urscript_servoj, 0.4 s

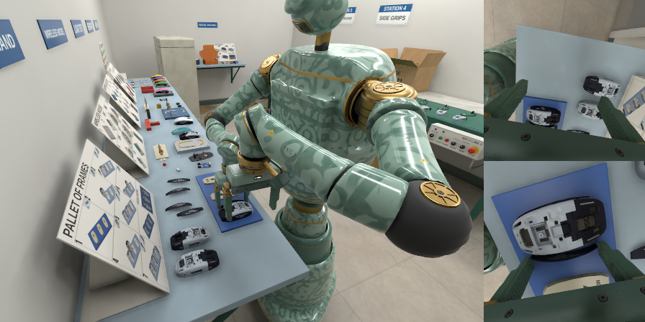R joints 53 21 -81 114 89 -117 38, 322 -28 31, 1 5 -100, 100 -2 1, 94. L joints 83 53 -77 130 125 -119 24, 365 203 200, 0 0 -100, 100 -5 0, 103. Torso joints 342. Base. Camera 564 583 583, -35 -79 -51, -92 40 2
servoj([0.9269, 0.3610, -1.4166, 1.9917, 1.5487, -2.0482, 0.6584]) # right
rq_move(38) # right
servoj([1.4445, 0.9245, -1.3429, 2.2746, 2.1868, -2.0849, 0.4121]) # left
rq_move(17) # left
set_torso([0.342])
set_base([0.000, 0.000, 0.0000])

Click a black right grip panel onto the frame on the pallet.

servoj([0.9393, 0.3417, -1.4310, 1.9728, 1.5590, -2.0650, 0.6773]) # right
rq_move(45) # right
servoj([1.4440, 0.9254, -1.3428, 2.2741, 2.1862, -2.0848, 0.4105]) # left
set_base([0.000, 0.000, -0.0002])
